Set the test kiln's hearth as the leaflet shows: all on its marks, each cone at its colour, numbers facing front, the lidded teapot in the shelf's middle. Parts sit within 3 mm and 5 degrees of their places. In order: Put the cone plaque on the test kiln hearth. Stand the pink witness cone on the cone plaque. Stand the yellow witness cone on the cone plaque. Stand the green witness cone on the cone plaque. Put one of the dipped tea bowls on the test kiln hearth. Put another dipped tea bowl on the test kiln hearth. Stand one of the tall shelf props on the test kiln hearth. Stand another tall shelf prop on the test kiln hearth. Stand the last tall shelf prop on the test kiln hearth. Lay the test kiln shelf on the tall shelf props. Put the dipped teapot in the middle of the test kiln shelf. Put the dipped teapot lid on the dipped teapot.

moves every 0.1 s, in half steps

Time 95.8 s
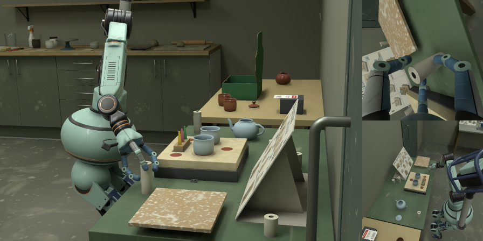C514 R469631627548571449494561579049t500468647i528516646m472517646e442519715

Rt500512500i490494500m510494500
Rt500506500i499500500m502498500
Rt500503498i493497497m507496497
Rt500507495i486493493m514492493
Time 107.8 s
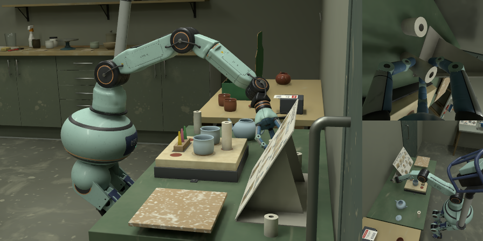C514 R581630683516571431465439429034t500474646i520511646m477513646e503539755

R500492500
R500482500
R498470499
R498460499t500508497i491497496m514494494
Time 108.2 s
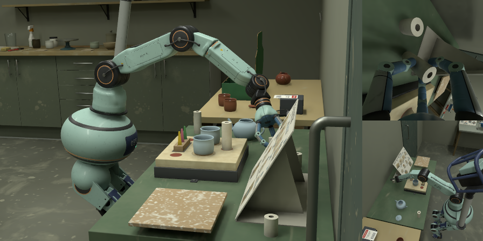C514 R581627683516571431465439429033t500476645i519510645m476512646e502537756

R500452500t500507498i492497497m513494495
R499456502t500508497i490497496m514493494
R499464502t500510496i488496495m516492492
R500478500m517491492
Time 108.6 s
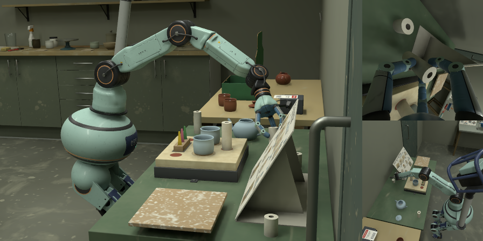C514 R580618683516571431465439429032t500476645i519510645m477512646e500532757

hold
hold
hold
R497478501
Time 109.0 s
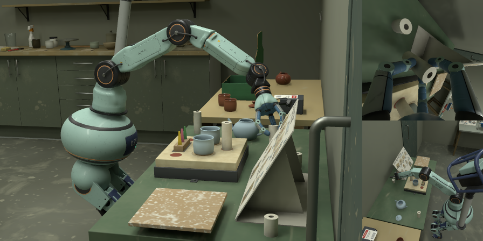C514 R580617683516571431465439429032t500476645i519510645m477512646e499531757

R494454499500502500500
R483430498502506501500
R471410496504508502500
R451402495504510502500
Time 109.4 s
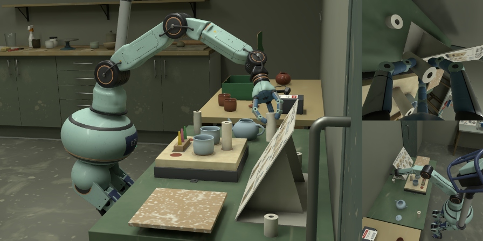C514 R577602682514572432463440429032t500476645i519510645m477512646e495523758

R434408493504512500500
R417418491504516500500i487497495
R403434488504516500500
R392452487506516501500
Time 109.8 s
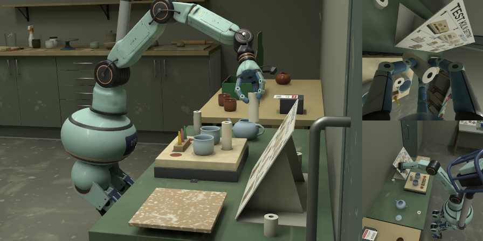C514 R562586680508573433457441431032t500476645i519511645m477512646e482508760

R385468487506518501500
R381484486506518501500
R381498486506518501500
R381512486505518503500
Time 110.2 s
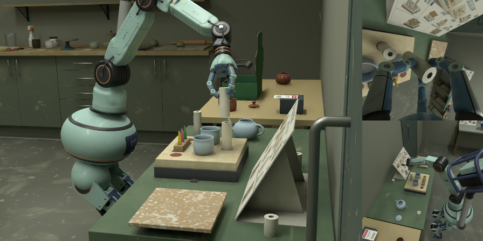C514 R537580677500576435449444434032t500476645i519511645m477512646e469497763

R381524486504518500500
R388536487504516500500i488497496m517492492
R394548488504516500500
R408558490504514500500
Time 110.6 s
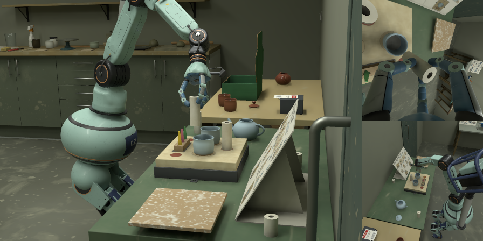C514 R508588673492579439440447440032t500476645i519511645m477512646e461493764

R421566492504512502500
R442566495502508501500
R462560496503506499500
R478550500503504499500t499509496m518492491
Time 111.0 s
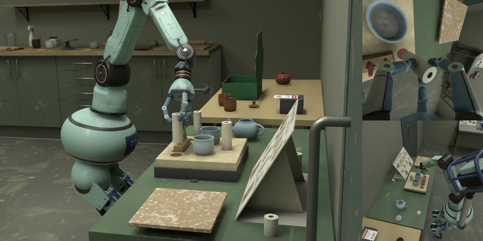C514 R495603672488580441436449443032t500476645i519511645m477512646e461494759

R488536501502504501500
R495526502
R498516499
R500506500
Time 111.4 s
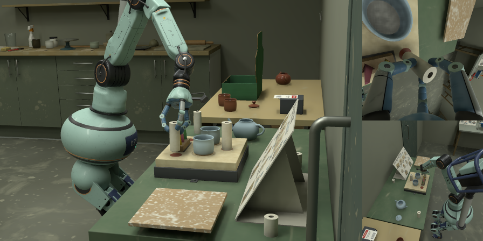C514 R493609672487581442435449444032t500477645i519511646m477512646e463497756

hold
hold
hold
hold
R500502500498500499500
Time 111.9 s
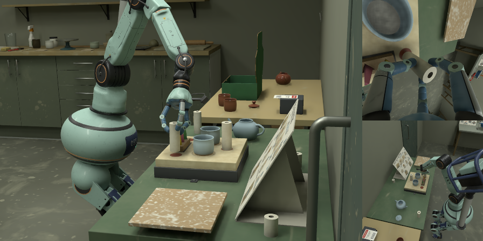C514 R493609672487580442435449444032t500477645i519511646m477512646e463497756

R500506500
R502512501499500497500
R503512499
R500512500499500497500
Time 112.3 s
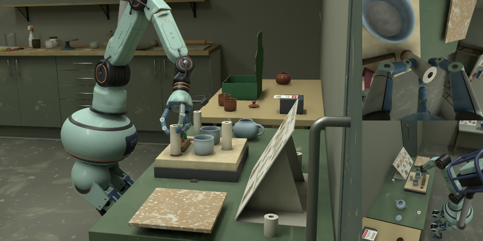C514 R494612672488580442434449444032t500477645i519511646m477512646e464497755

R500510500
R500508500
R500506500
Rt499508497i488498495m518492492
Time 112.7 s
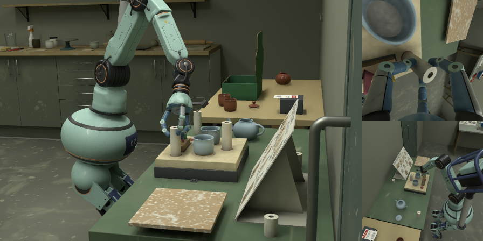C514 R494613672489580441434450444032t500477645i519511646m477513646e465498755

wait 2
R500502500t500504499i494499498m509496497
Rt500499500i500499500m500499500
Rt500498500i502501500m498501500
Rt500496500i503502500m497502500
Rt500489500i511507500m491505500
Rt500487501i511507500m490505500
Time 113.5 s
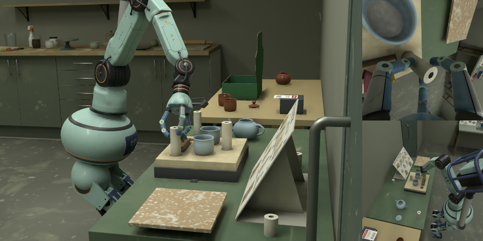C514 R493614672489580441434450444042t500472645i524514646m473515646e465498755

Rt500491501m494503500
Ri504502501
Rm500500501
hold
hold
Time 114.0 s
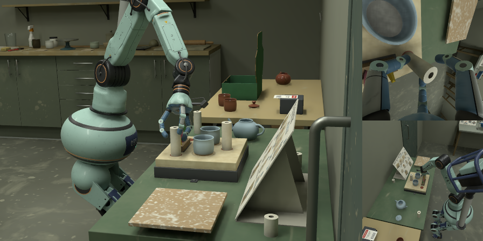C514 R493614672489580441434450444059t500463646i533519647m467519647e465498755

R502490505t500498501i501501500m499501500
R502478513
R507462522t500499500
R515448528498496499500
